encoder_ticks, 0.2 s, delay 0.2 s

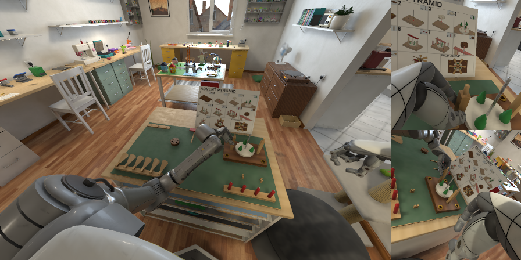R joints 75 84 -75 115 107 -45 -17, 603 -303 240, 0 0 -100, 52 85 0, 6, tips 17 35 123, 18 67 124, 7 47 80, -11 44 71. L joints 22 13 -19 106 15 -65 66, 693 94 99, 22 -67 -71, -95 -32 0, 4, tips 16 -35 134, 17 -63 136, 7 -48 69, -11 -46 61. Torso joints 721. Base. Camera 130 38 648, 66 35 -66, 47 -88 0
2899,3007,1194,3357,3268,1539,1850,6,17,35,123,18,67,124,7,47,80,-11,44,71,2294,2192,1828,3251,2220,1311,2801,4,16,-35,134,17,-63,136,7,-48,69,-11,-46,61,721,0,0,2048

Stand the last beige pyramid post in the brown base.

2899,3007,1194,3357,3268,1539,1850,6,17,35,123,18,66,124,7,47,80,-11,44,71,2294,2191,1828,3250,2220,1312,2800,13,15,-28,134,16,-71,136,7,-48,70,-11,-46,63,721,0,0,2048
